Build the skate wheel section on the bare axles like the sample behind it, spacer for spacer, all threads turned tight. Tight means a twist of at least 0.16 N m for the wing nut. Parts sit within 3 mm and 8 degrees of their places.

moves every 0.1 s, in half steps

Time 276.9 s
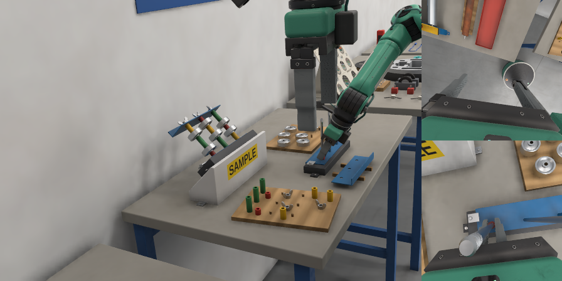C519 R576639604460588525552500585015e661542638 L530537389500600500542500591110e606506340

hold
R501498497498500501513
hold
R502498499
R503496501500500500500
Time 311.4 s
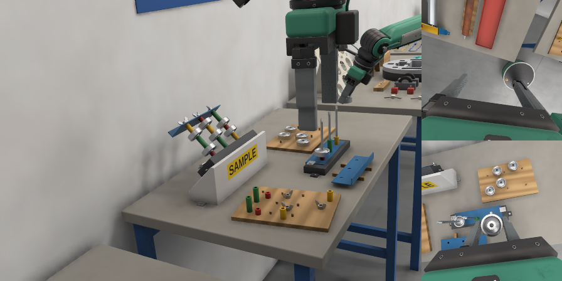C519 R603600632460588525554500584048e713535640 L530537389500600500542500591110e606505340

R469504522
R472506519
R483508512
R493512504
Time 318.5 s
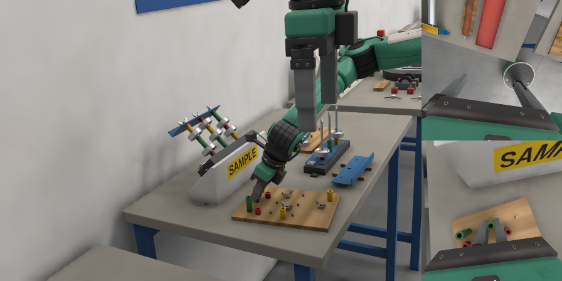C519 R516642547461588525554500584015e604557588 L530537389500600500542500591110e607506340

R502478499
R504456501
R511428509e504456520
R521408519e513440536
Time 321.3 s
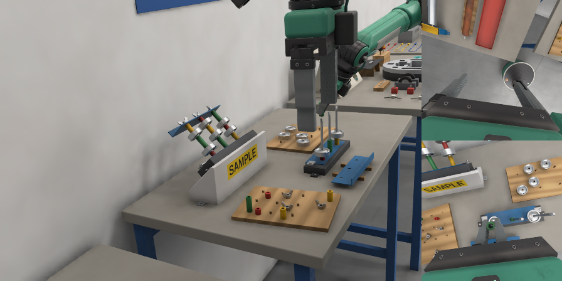C519 R576600604460588525554500584015e673530640 L530537389500600500542500591110e606506340

R503518501
R503524501
R503538501
R503552501e485516498
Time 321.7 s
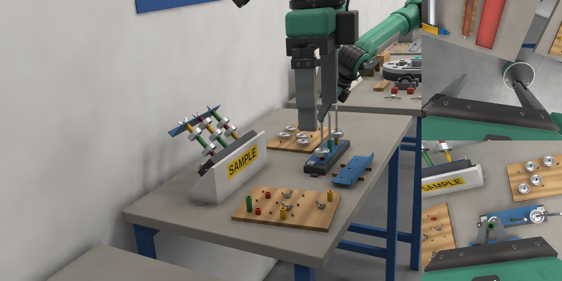C519 R576605604460588526554500584015e672533640 L530537389500600500542500591110e606506340

R503572501
R504602501
R498580501
R503562501
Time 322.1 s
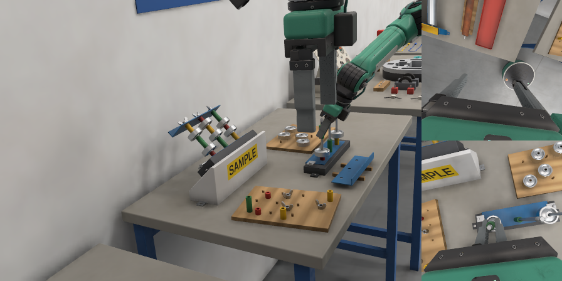C519 R576621604461588526554500584015e668539640 L530537389500600500542500591110e606505340

R503546501e484516497
R502532499
R500514500
hold
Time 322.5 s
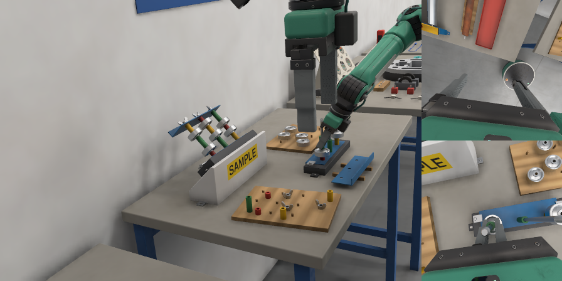C519 R576629604460588526554500584014e666542639 L530537389500600500542500591110e606506340

hold
hold
R503498501500500500540
R503498501500500500540
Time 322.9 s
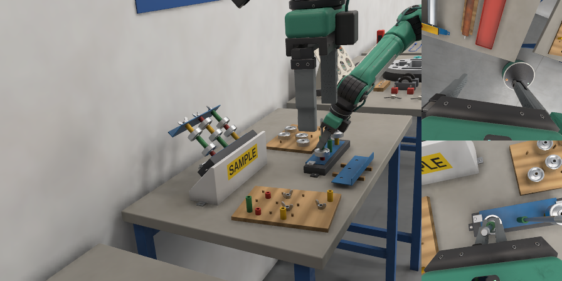C519 R576629604460588526554500584015e666542639 L530537389500600500542500591110e606506340

R502498499498500501540
R504500499498500501524
R504500501500500500500
hold
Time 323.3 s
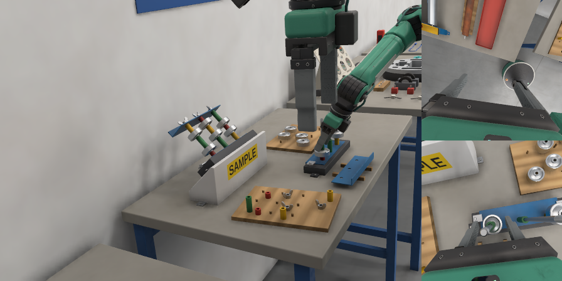C519 R576629604460588525554500584061e667542639 L530537389500600500542500591110e606506340

R502494499
R502478499
R504456499
R508424498
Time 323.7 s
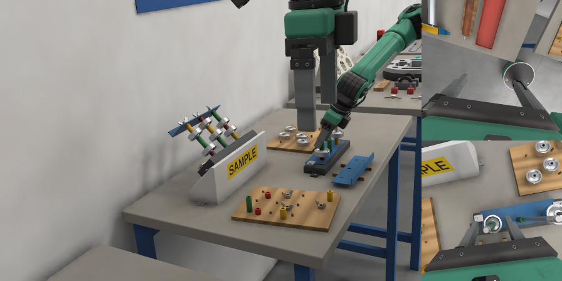C519 R576626604460588525554500584061e668540640 L530537389500600500542500591110e606506340

R510400497e522456504
R511388501e524446503
R508392512500502500500
R499430557500512500500
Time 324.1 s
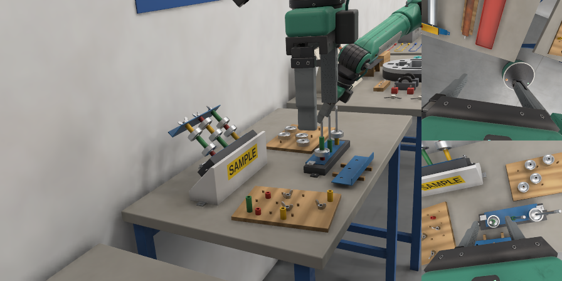C519 R578605604460588525554500584061e674531641 L530536389500600500542500591110e606505340

R489474604500522500500
R484508629500524500500
R488530629500520500500e511510501
R492550622e509516501
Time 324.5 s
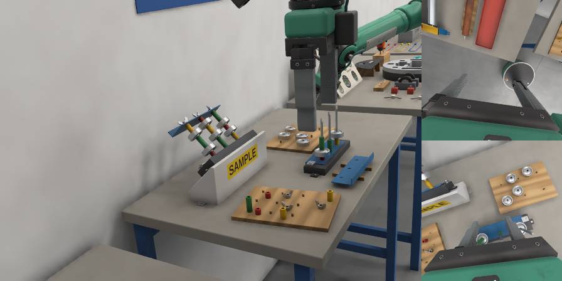C519 R575602628465589531566500575061e679531641 L530537389500600500542500591110e606506340

R496564614e507526502
R497574610e496530501
R496576608e487530500
R494576607e479528498
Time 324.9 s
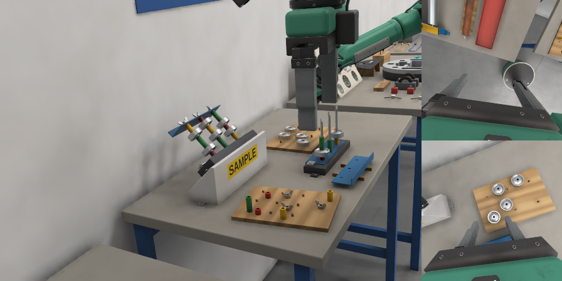C519 R573617652466589531567500574061e679537642 L530537389500600500542500591110e606506340

R496572600
R497554576
R499534549
R501516523
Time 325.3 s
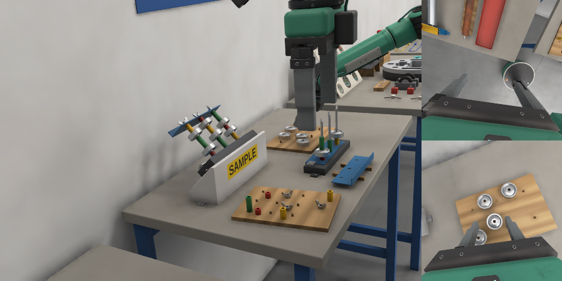C519 R572629669465589531567500574061e676542641 L530537389500600500542500591110e606506340

hold
hold
hold
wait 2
R501498497
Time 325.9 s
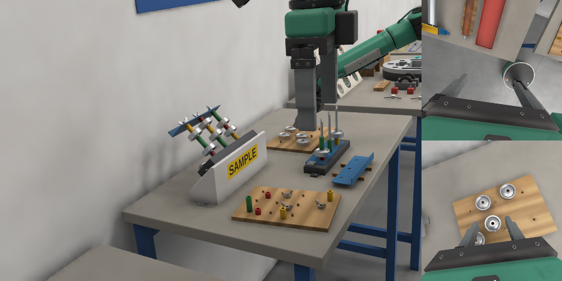C519 R573630670465588531567500574061e675542641 L530537389500600500542500591110e606506340

hold
R499498498
hold
hold
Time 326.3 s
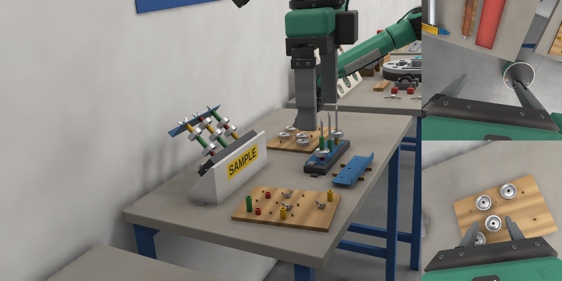C519 R572630669465588531567500574061e675542641 L530537389500600500542500591110e606506340

hold
R502510499
R503524501
R503542501500502500500
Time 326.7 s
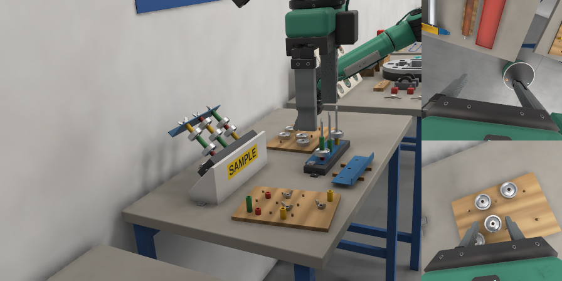C519 R572633670465588532567500574061e674543641 L530537389500600500542500591110e606506340

R500554500
R499548498
R502532499e482510495
R504514499
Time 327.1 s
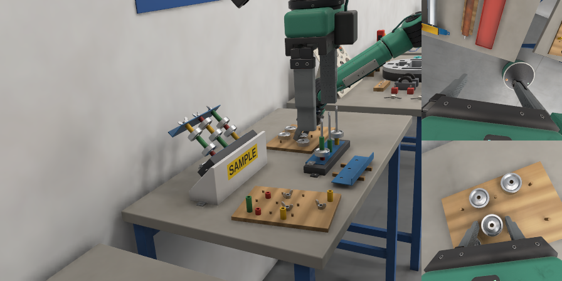C519 R572642670466588532568500574061e671547640 L530537389500600500542500591110e606506340

hold
hold
hold
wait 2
R502498499500500500460
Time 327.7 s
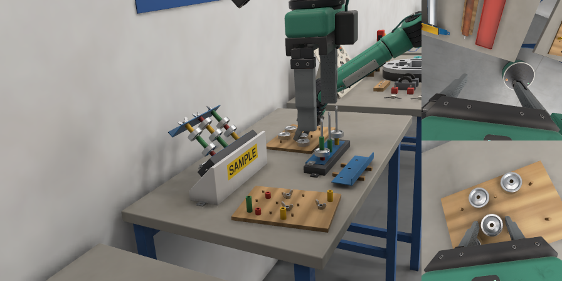C519 R572643670466588532568500574061e671547640 L530537389500600500542500591110e606506340

R502498499500500500460
R502498499500500500460
R502498499500500500490
R502488499500500500490
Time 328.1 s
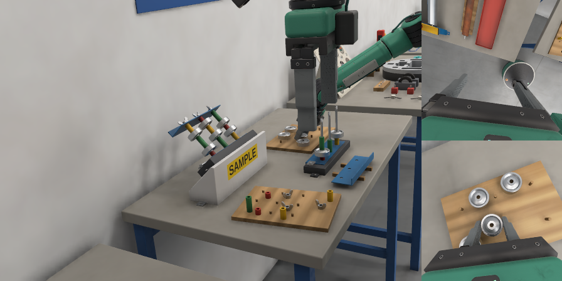C519 R572643670466588532568500574047e670547640 L530537389500600500542500591110e606506340

R502472499501500502490
R502444499
R505418494
R510400480500496500500
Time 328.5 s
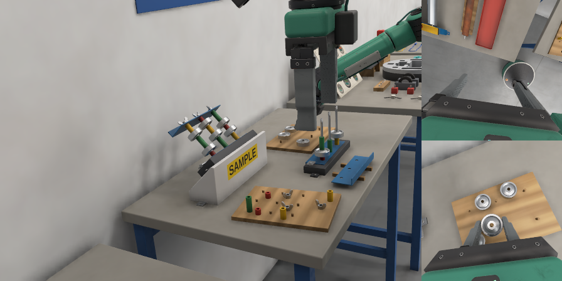C519 R572629669465588532567500574047e675543641 L530537389500600500542500591110e607506340

R517396461499490498500
R524398444499486498500e547460504
R530402430500482500500e551462503
R534414416500482500500
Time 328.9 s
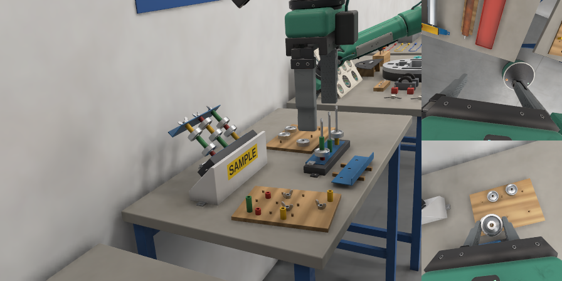C519 R577611658462588529560500580047e686535642 L530537389500600500542500591110e606506340

R539428404498484501500
R544450394497488499500
R548472386
R548490384
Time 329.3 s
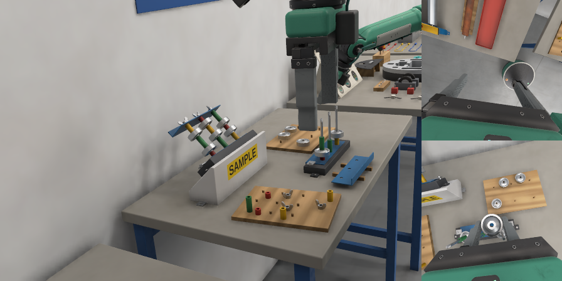C519 R586599634460588525554500584047e696533642 L530537389500600500542500591110e606506340

R546498387500500500500e504496499
R539500404
R529502432
R519502460
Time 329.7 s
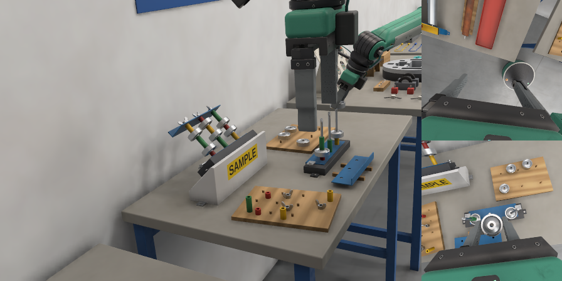C519 R593599616460588525554500584047e697533642 L530537389500600500542500591110e606506340

hold
hold
hold
hold
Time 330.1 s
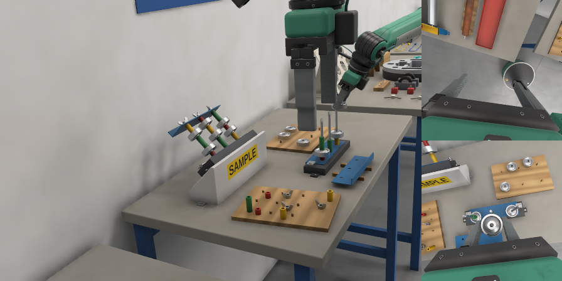C519 R594599615460588525554500584047e697533642 L530537389500600500542500591110e606506340

R488500508
R474502517
R469506520
R473506521
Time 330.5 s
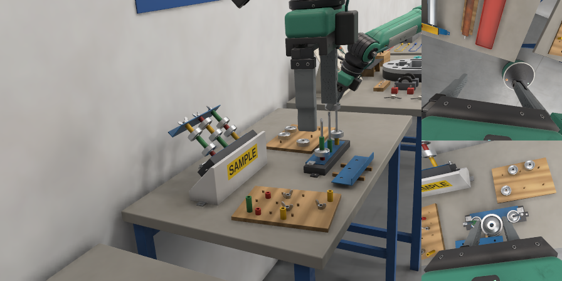C519 R589600618460588525553500584047e693533642 L530537389500600500542500591110e606506340

R483508514
R494512506
R501518502
R502524499
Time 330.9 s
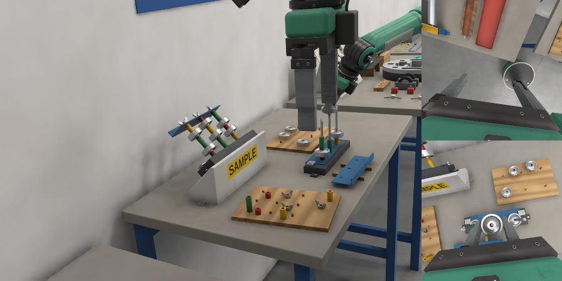C519 R586604620460588525554500584047e691534642 L530537389500600500542500591110e606506340

R502536499e490504501
R502548499
R502556499
R502564499
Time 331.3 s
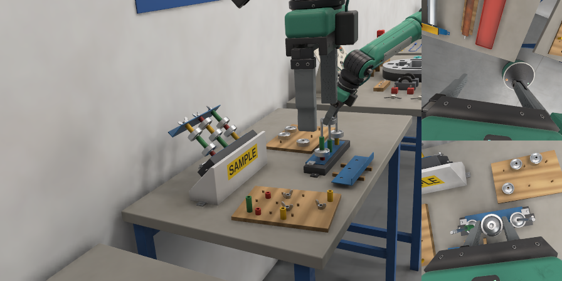C519 R586613620460588525553500585047e688536642 L530537389500600500542500591110e606506340

R503564501
R502560499e481518500
R504546499e483512499
R504530499
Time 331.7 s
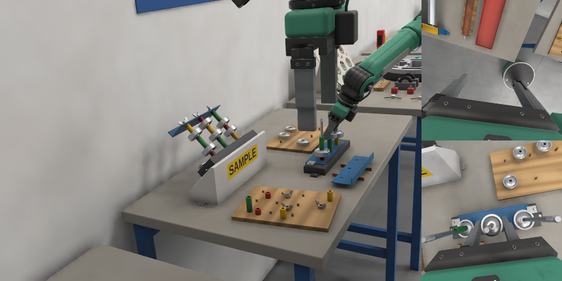C519 R586626620460588525553500585047e685540642 L530537389500600500542500591110e606506340

R502514499
hold
hold
hold
R502500499500500500512
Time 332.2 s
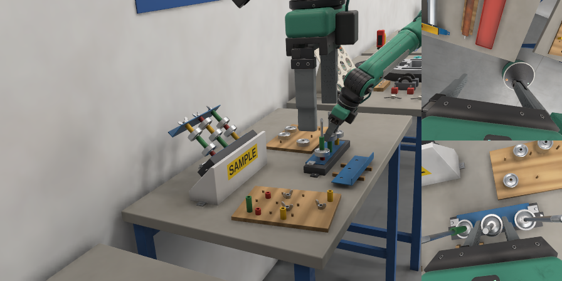C519 R586628620460588525553500584047e684541642 L530537389500600500542500591110e606506340

hold
hold
R504498501
R506496498
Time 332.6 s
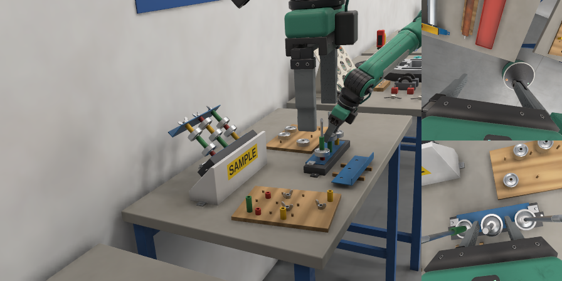C519 R586628620460588525553500585059e684541642 L530537389500600500542500591110e606506340

R517494493
R530490482
R544484461
R548482439
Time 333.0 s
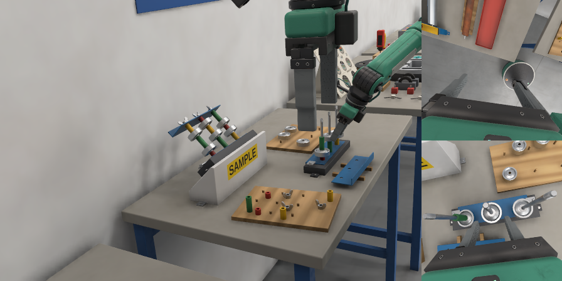C519 R592626616460588526553500585059e688541642 L530537389500600500542500591110e606506340

R508490420e455500497
R459500408e395504491
R430506403e367510483
R424508404e366512473
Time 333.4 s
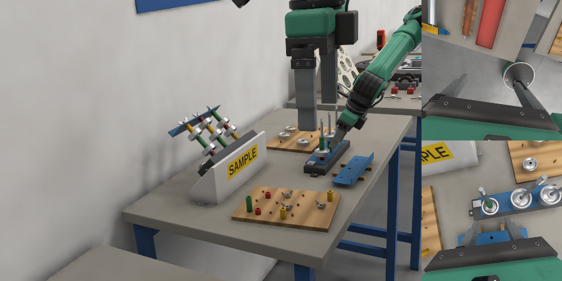C519 R586626597460588526554500584059e672542641 L530537389500600500542500591110e606506340

R421506408e369516464
R419504414e372514452
R413504423e383514449
R404502429e389512441
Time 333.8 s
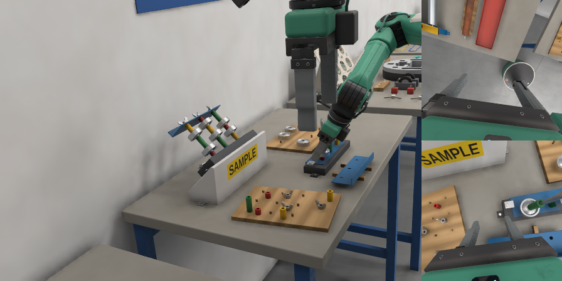C519 R566627577460588526554499584059e645545631 L530537389500600500542500591110e606506340

R401506433e399514438
R398506436e406512433
R399504438
R401504439
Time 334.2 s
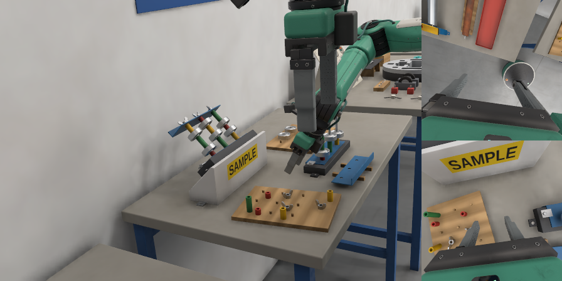C519 R546629564461588526554499584059e624548616 L530537389500600500542500591110e606506340

R404504440
R411504444
R432500458e451510438
R459500475e468500458
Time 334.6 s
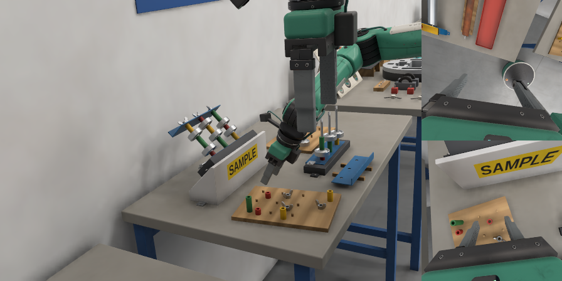C519 R526630552461588526554499584059e611551601 L530537389500600500542500591110e607506340

R481498491e485500480
hold
hold
hold
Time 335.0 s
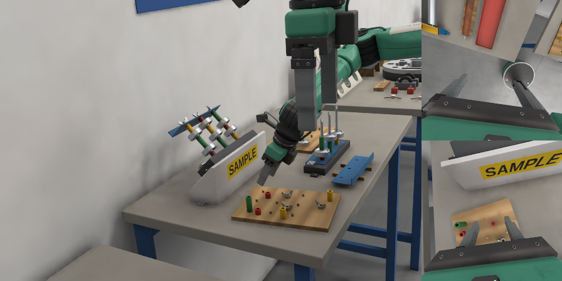C519 R525630551460588525554500584059e609551599 L530537389500600500542500591110e607506340

hold
hold
hold
R505498503
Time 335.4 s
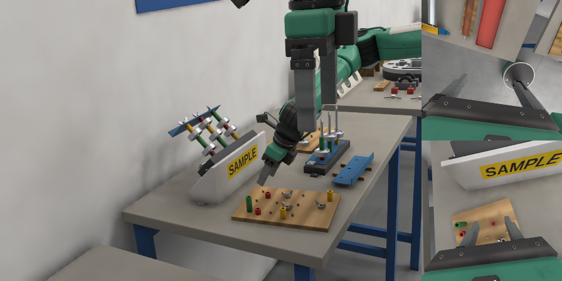C519 R525630551460588525554500584059e609551599 L530537389500600500542500591110e607506340

hold
hold
hold
R503508501500500500469
R501522502
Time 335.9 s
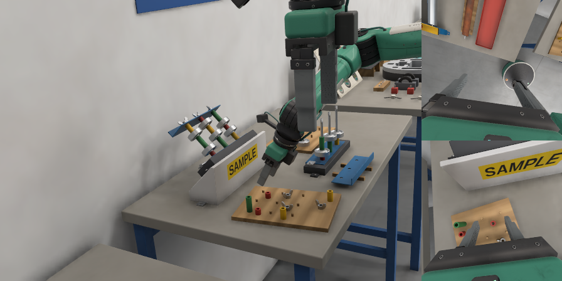C519 R525630551460588525554500584059e609552599 L530537389500600500542500591110e607506340

R501542502
R501552502
R503546501
R503532501
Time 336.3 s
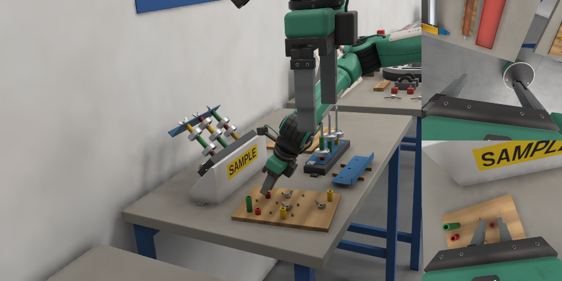C519 R525640552461588526554500584028e609558597 L530537389500600500542500591110e607506340

R504514501
R504504501
hold
hold
R502498499498500501472
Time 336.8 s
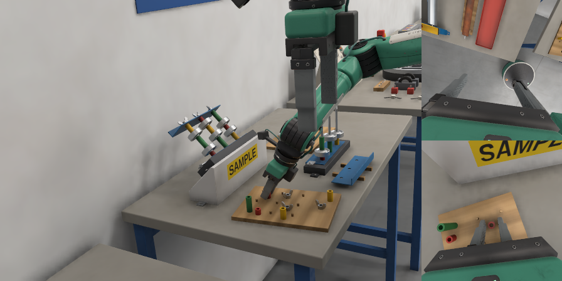C519 R525643552460588526554500584028e609559597 L530537389500600500542500591110e607506340

hold
R503498501500500500500
hold
hold
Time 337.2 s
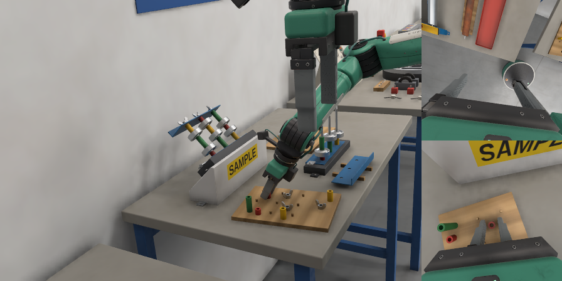C519 R525643552460588525554500584018e609559597 L530537389500600500542500591110e607506340

hold
R503494501
R503478501
R505456503
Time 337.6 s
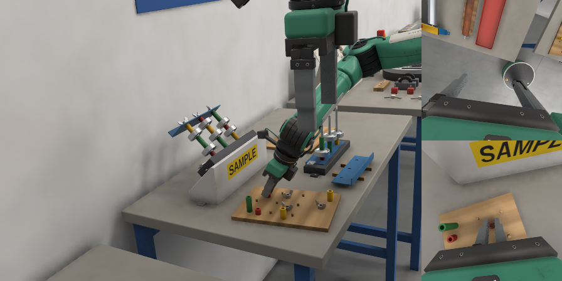C519 R525641552460588525554500584014e609558597 L530537389500600500542500591110e607506340

R511428507e503456518
R518406517e512442530
R538406540e531440551
R560420565
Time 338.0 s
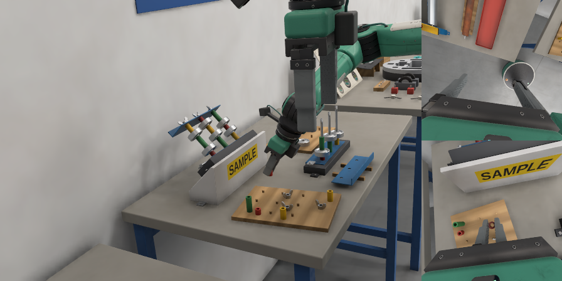C519 R528624556460588525553500584014e613547605 L530537389500600500542500591110e607506340

R576434583
R582440587
R587444590e591462576
R586444588e597464570
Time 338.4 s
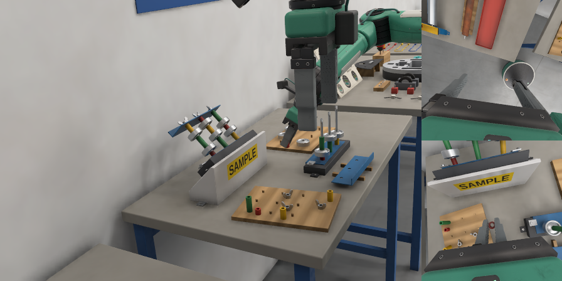C519 R543612571460588525553500585014e631538622 L530537389500600500542500591110e607506340

R585448591e604466564
R586452593e610474558
R588458594e619480553
R591472595e623492543
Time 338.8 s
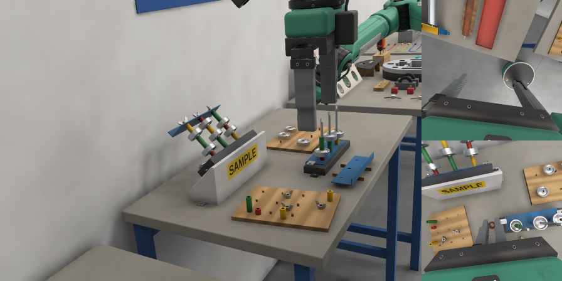C519 R560601590460588525553500585014e655532636 L530537389500600500542500591110e606506340

R591486597e629498537
R591494597
R591498597
R593502596
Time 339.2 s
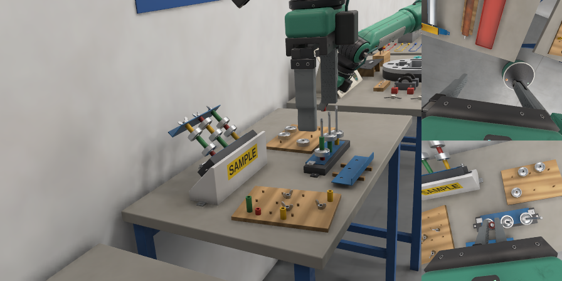C519 R582599613460588525553500585014e684533642 L530537389500600500542500591110e606506340

R590500593
R585500589
R563500568
R541500544
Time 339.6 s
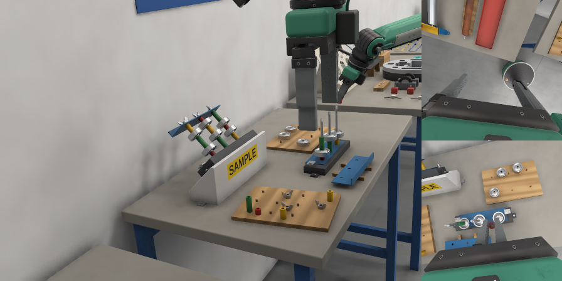C519 R598599630460588525553500585014e709537641 L530537389500600500542500591110e606506340

R519500521
R506498506
hold
hold
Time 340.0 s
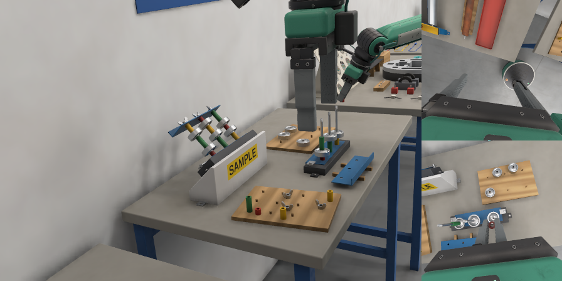C519 R601599634461588525553500585014e712537640 L530537389500600500542500591110e606506340

hold
hold
R494500506
R487502511
R483506512
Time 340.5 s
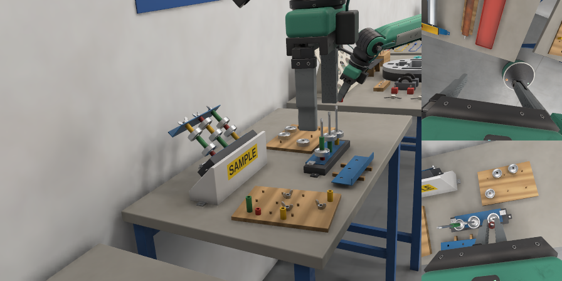C519 R600599634461588525554500584014e711537641 L530537389500600500542500591110e606506340

R484508509
R490510507
R497512503
R502518499
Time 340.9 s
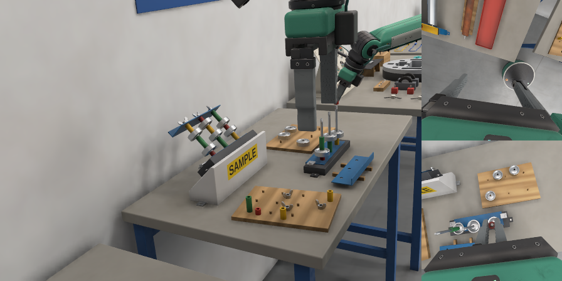C519 R597602636461588525554500584014e708537641 L530537389500600500542500591110e606506340

R502526499e492498500 Le499500503
R502542499e486500502
R502560499
R504584499
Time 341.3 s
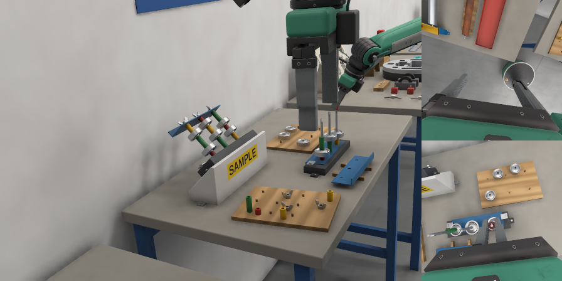C519 R597608636460588526554500584015e707538641 L531537388500600500542500591110e606505340

R503604501
R501570502
R504544499
R504520499
